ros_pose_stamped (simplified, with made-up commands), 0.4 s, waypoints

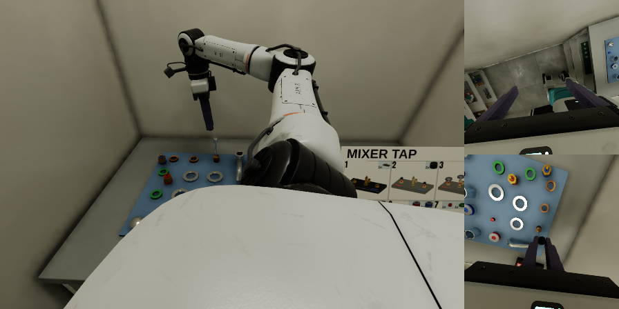R 281 -698 1046, -11 -4 -99, 26 -97 1, 19. L 316 198 1378, 0 0 -100, 0 -100 0, 128. Base. Head -79 37. Camera 86 -86 1389, 15 -79 -60, -98 -18 0
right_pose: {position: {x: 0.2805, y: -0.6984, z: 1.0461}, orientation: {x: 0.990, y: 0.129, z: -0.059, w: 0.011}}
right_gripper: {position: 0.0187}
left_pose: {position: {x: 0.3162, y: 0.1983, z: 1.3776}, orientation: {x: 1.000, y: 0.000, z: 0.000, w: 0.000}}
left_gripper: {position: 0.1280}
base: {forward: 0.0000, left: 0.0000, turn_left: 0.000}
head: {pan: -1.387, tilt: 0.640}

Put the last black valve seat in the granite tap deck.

right_pose: {position: {x: 0.1359, y: -0.7113, z: 1.0549}, orientation: {x: 0.994, y: -0.090, z: -0.057, w: -0.008}}
right_gripper: {position: 0.0009}
left_pose: {position: {x: 0.3158, y: 0.1985, z: 1.3778}, orientation: {x: 1.000, y: 0.000, z: 0.000, w: 0.001}}
